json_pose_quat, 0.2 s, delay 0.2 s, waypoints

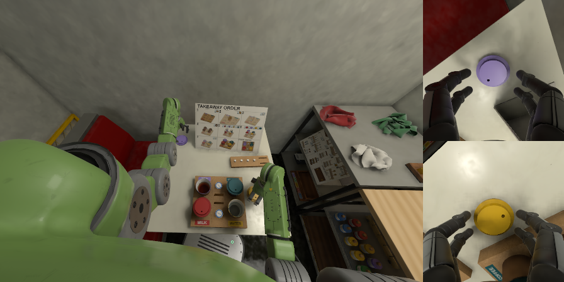R 379 -132 33, 0 0 -100, -97 23 0, 79, tips 19 -47 146, 18 48 147, -18 48 147, -18 -48 147. L 579 413 63, 0 0 -100, 96 -28 0, 80, tips 18 48 146, 18 -48 147, -18 -48 146, -18 48 147. Base. Camera 102 25 814, 54 19 -82, 33 -95 0
{"right": {"position": [0.379, -0.132, 0.033], "rotation": [0.002, 0.622, -0.783, -0.001], "gripper": 0.079, "thumb": [0.019, -0.047, 0.146], "index": [0.018, 0.048, 0.147], "middle": [-0.018, 0.048, 0.147], "ring": [-0.018, -0.048, 0.147]}, "left": {"position": [0.579, 0.413, 0.063], "rotation": [0.000, -0.800, -0.600, 0.001], "gripper": 0.080, "thumb": [0.018, 0.048, 0.146], "index": [0.018, -0.048, 0.147], "middle": [-0.018, -0.048, 0.146], "ring": [-0.018, 0.048, 0.147]}, "base": [0.000, 0.000, 0.000]}

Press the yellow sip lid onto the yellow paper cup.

{"right": {"position": [0.379, -0.132, 0.020], "rotation": [0.002, 0.620, -0.785, -0.001], "gripper": 0.058, "thumb": [0.019, -0.039, 0.147], "index": [0.018, 0.039, 0.147], "middle": [-0.018, 0.040, 0.147], "ring": [-0.018, -0.040, 0.147]}, "left": {"position": [0.580, 0.412, 0.063], "rotation": [0.001, -0.801, -0.599, 0.001]}}
